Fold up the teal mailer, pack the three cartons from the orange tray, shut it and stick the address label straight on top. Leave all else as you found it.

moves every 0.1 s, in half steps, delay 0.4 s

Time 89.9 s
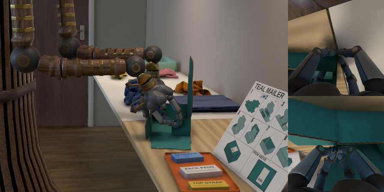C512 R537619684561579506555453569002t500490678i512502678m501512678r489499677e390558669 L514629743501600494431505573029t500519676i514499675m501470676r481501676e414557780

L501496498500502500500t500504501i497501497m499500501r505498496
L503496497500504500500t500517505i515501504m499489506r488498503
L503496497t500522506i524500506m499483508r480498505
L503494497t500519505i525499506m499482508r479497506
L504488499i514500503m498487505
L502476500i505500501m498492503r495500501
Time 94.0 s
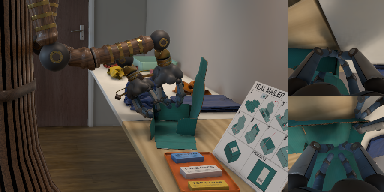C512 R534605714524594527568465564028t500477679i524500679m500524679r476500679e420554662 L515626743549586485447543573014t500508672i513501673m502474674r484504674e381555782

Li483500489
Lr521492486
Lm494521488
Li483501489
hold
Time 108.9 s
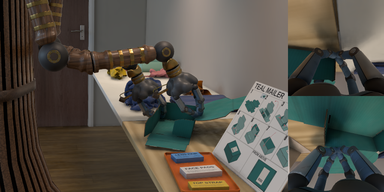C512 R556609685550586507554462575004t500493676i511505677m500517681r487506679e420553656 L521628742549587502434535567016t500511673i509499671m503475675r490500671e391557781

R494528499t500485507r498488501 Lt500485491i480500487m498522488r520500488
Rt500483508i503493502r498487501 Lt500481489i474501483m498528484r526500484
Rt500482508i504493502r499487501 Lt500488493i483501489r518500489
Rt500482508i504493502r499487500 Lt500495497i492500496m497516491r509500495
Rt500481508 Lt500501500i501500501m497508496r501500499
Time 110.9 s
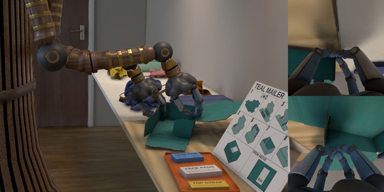C512 R555609685550586507554463575003t500491677i515500680m500513679r486499679e419554656 L520627742549587502434535567023t500516676i515499675m503473676r485500675e391557781

Rr503492498 Lt500490493i485500490m497524486r516500489
Rt500473511i495500497 Lt500496497i494500496m497515492r507500495
Ri494501497r503493498 Lt500502501i502500501m497507497r499500500
Lt500508504i510499505m497498501r491499505
Rt500472512i498500499r504493499 Lt500508504i512499506m497496502r489499505
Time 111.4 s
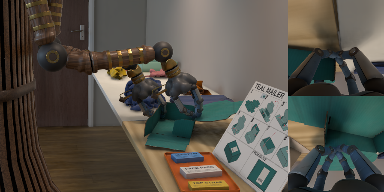C512 R555609685550586507554463575003t500491677i515500680m500513679r486499679e419554656 L521627742549587502434535567015t500510673i509499671m503476675r490499671e391557781

Rr504493499 Lt500503502i506500503m497501500r495499503
Ri499500500 Lt500491495i489501493m498514493r511500493
Rr504494498 Lt500482489i476501484m498527485r525501484
Lt500484490i477501485m498527485r523501485
Rt500471511r504495498 Lt500492495i489500493m497521489r513500492
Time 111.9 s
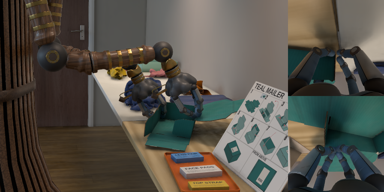C512 R555609685550586507554463575003t500490677i514500679m500513679r486499679e419554656 L520627742549587502434535567027t500518676i518498676m502472677r482499676e391557781

Lt500499499i497500499m497512494r504500498
Lt500504503i505500504m497503499r496500503
Rr505495497 Lt500509505i512500507m497496502r489500506
Rt500471511r505496497
Lt500501500i501500501m497504499r499500500
Lt500488493i485500490m498518491r515500490
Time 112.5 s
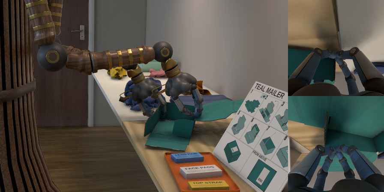C512 R555609685550586507554463575003t500490677i514500680m500513679r486499679e419554656 L521627742549587502434535567016t500511673i509499670m503475675r489499672e391557781

Rt500470511 Lt500481488i474500482m498528484r526500482
Ri498499499r505497498 Lt500485491i479501486r521500486
Ri498499498 Lt500493496i490500494m497520489r511500493
Lt500499500i498500500m497511495r503500499
Rr505498498 L497502503501500498500t500505503i506500504m497503499r495500503
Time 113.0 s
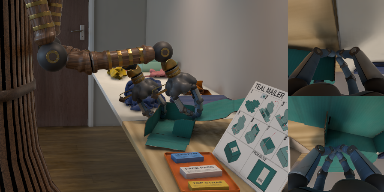C512 R555609685550586507554463575003t500490677i514501680m500513679r487499679e419554656 L521627742549587502434535567017t500511673i511499671m503474676r489499671e391557781

Rt500471512i499500500 Lt500509504i512500507m497496502r489500506
hold
Lt500502501i505500502m497500500r496500502
Lt500491495i488500493m498515493r512500493
Rr506498497 Lt500482490i475501484m498527486r524500485
Rt500471512 Lt500484490i476501484m498528484r524500484
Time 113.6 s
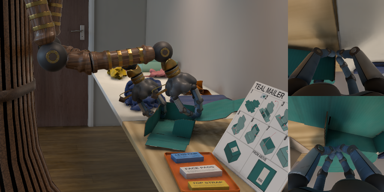C512 R555609685550586507554463575004t500489677i514500679m500513679r487499679e419554656 L520627742550587503434536566025t500517676i516499675m502472676r483499675e390557781

L497504503t500490494i486500490m498523487r515500490
Rt500471512r506499497 Lt500497498i494500496m497514493r507500496
Lt500503501i502499501m497506497r498500501
Lt500508504i511499505m497497501r490500505
Lt500508504i512499506m497496502r489499505
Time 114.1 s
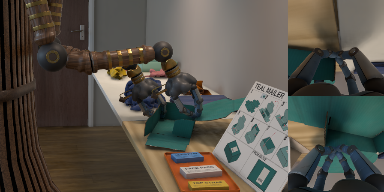C512 R555609685550586507554463575004t500490677i514500680m500513679r487499679e419554656 L521627742550587502434536566015t500510673i509499671m503475675r490499671e391557781

Lt500504502i506500503m497500500r494500503
Lt500492496i489501494m498514494r511500494
Lt500483490i476501485m498526486r524500485
Lt500483490i476501485m498528485r524500485
Rt500470511 Lt500490494i486500491m498523487r515500490
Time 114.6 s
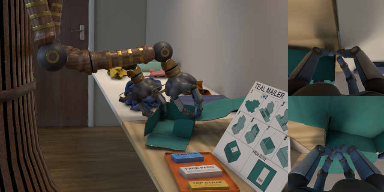C512 R555609685550586507554463575004t500490677i514500680m500513679r487500679e419554656 L520627742550587503434536566027t500518677i519498676m502471677r481499676e390557781

Lt500497498i494500497m497514493r507500496
Lt500503501i503499502m497506498r499500501
Lt500508504i511499506m497497502r490500505
Rr505499498 Lt500508504i512499506m497496502r489499505
Lt500504502i506500503m497500500r494500503
Rr505500498 Lt500492496i489501494m498514494r511500494
